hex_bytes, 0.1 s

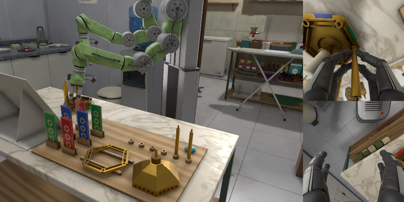R -430 313 1537, 0 100 0, 43 0 -90, 126, tips 18 -74 147, 18 74 147, -18 74 147, -18 -74 147. L -384 431 1121, -20 98 -4, 23 1 -97, 5, tips 19 12 146, 18 -9 146, -18 -5 145, -18 5 145. Base. Camera 1315, 1 35 94, 100 -3 0

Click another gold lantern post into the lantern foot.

800800800800800800000800800800800800800800800800800800800804801810800800800FFF8067C47D880684F7B08008477B48007B97B4800800800
